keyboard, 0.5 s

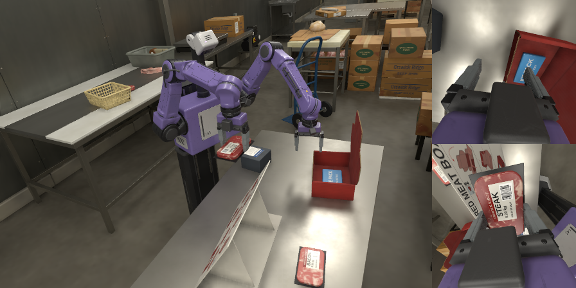R 3 541 944, 0 100 0, -86 0 51, 80. L 341 750 1210, 0 100 0, 96 0 -29, 94. Base. Camera 883, -6 49 87, 99 12 0

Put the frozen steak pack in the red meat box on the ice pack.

R> x5 L> w1 B 14 0 2.8
